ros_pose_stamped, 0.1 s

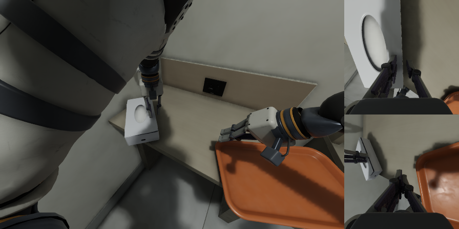R 429 17 122, 14 61 -78, 16 -79 -59, 0. L 447 318 84, -1 1 -100, 68 -73 -1, 24. Camera 145 44 410, 65 39 -65, 51 -86 0
right_pose: {position: {x: 0.4285, y: 0.0172, z: 0.1220}, orientation: {x: -0.943, y: -0.054, z: -0.092, w: 0.316}}
right_gripper: {position: 0.0000}
left_pose: {position: {x: 0.4472, y: 0.3184, z: 0.0839}, orientation: {x: -0.931, y: -0.366, z: 0.003, w: 0.004}}
left_gripper: {position: 0.0242}

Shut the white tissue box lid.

right_pose: {position: {x: 0.4286, y: 0.0171, z: 0.1222}, orientation: {x: -0.943, y: -0.054, z: -0.092, w: 0.316}}
left_pose: {position: {x: 0.4471, y: 0.3185, z: 0.0740}, orientation: {x: -0.931, y: -0.366, z: 0.001, w: 0.003}}
